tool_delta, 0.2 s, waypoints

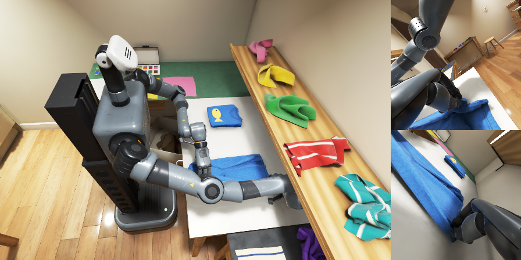R 430 897 386, 13 99 10, -6 -9 99, 0, tips 15 40 123, 24 52 125, 6 53 125, -13 48 121. L 70 846 417, 7 94 -33, -22 34 91, 0, tips 15 -41 124, 24 -52 125, 6 -54 125, -13 -47 121. Base. Camera 1721, 4 77 64, 100 -5 0

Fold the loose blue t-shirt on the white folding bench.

R500500500t507538479i498477488m500488493r500500500 L499513501500501502500t508461479i498522489m500513493r499500500 B500500500
